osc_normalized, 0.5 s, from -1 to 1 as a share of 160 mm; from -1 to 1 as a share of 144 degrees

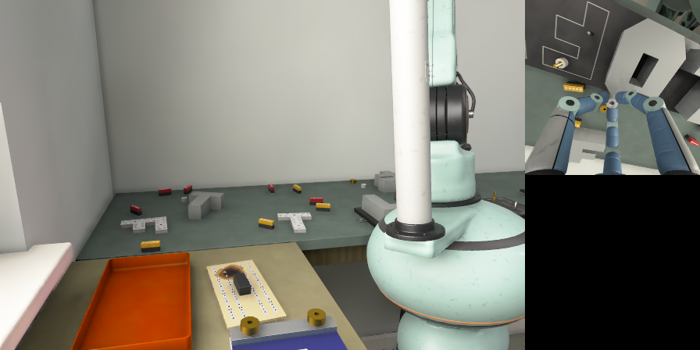R 87 -315 85, 1 0 -100, 68 74 0, 12, tips 0 -14 145, 12 7 145, -13 7 145. Base. Camera -327 775 381, 70 -67 -25, -70 -72 0

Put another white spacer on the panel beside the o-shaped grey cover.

[-0.542, -0.070, -0.116, 0.001, 0.002, -0.035, 1.00, 0.000, 0.000, 0.000, 0.002, 0.006, 0.004, 0.000, 0.000, 0.000, 0.000, 0.000, 0.000]
